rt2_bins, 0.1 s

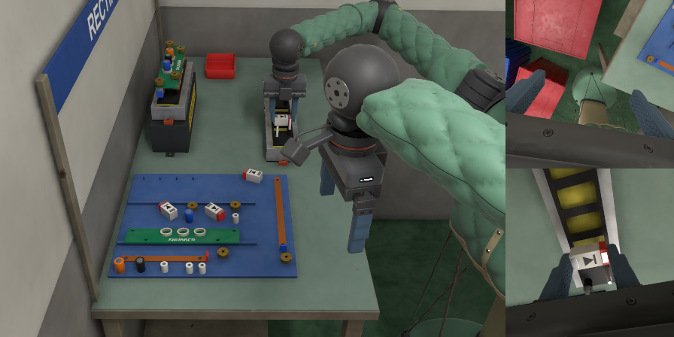R 500 -480 95, -1 0 -100, -98 19 1, 45. L 607 208 368, 0 0 -100, 0 -100 0, 110. Base. Camera 853 729 876, -17 -77 -61, -98 21 2

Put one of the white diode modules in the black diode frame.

0 128 128 128 128 128 128 173 128 128 128 128 128 128 0 128 128 128
